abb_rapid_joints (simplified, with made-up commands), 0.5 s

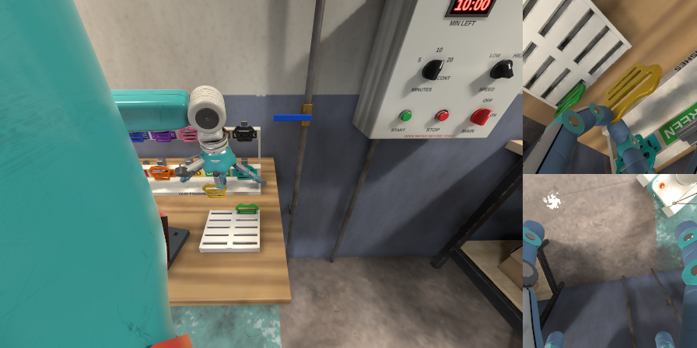R joints 86 42 -48 71 85 -115 -44, 538 -218 520, 0 0 -100, 0 100 0, 126, tips 0 -73 123, 72 0 123, 0 72 123, -72 0 123. L joints -13 54 -9 118 37 -86 -11, 280 471 134, 11 16 -98, -82 57 0, 126, tips 0 101 103, 6 0 123, 0 -98 106, -6 0 123. Torso joints 663. Base. Head 55 35. Camera 127 72 455, 47 67 -57, 82 -57 0
T_ROB_R: MoveAbsJ [86.5,42.3,-47.9,70.7,85.4,-115.1,-44.5], v10, fine, tool0;
T_ROB_R: g_MoveTo 126.1;
T_ROB_R: Set_thumb [0.0,-72.6,123.2];
T_ROB_R: Set_index [72.4,0.0,123.3];
T_ROB_R: Set_middle [0.0,72.4,123.3];
T_ROB_R: Set_ring [-72.4,0.0,123.3];
T_ROB_L: MoveAbsJ [-13.4,53.7,-9.1,117.9,37.2,-86.0,-10.6], v10, fine, tool0;
T_ROB_L: g_MoveTo 126.1;
T_ROB_L: Set_thumb [0.0,101.0,103.4];
T_ROB_L: Set_index [5.8,0.0,123.1];
T_ROB_L: Set_middle [0.0,-98.5,106.4];
T_ROB_L: Set_ring [-6.3,0.0,123.2];
Set_torso [663.5];
Set_base [0.0,0.0,0.0];
Set_head [54.9,34.9];

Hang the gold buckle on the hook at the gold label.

T_ROB_R: MoveAbsJ [86.5,42.3,-47.9,70.6,85.4,-115.0,-44.6], v10, fine, tool0;
T_ROB_R: Set_thumb [0.0,-72.5,123.2];
T_ROB_R: Set_middle [0.0,72.3,123.3];
T_ROB_L: MoveAbsJ [-23.6,60.6,2.8,107.5,53.8,-77.8,-26.7], v300, fine, tool0;
T_ROB_L: Set_thumb [0.0,101.0,103.3];
T_ROB_L: Set_index [-9.3,0.0,113.7];
T_ROB_L: Set_middle [0.0,-99.7,105.0];
T_ROB_L: Set_ring [10.3,0.0,112.5];
Set_base [-0.2,0.0,0.0];
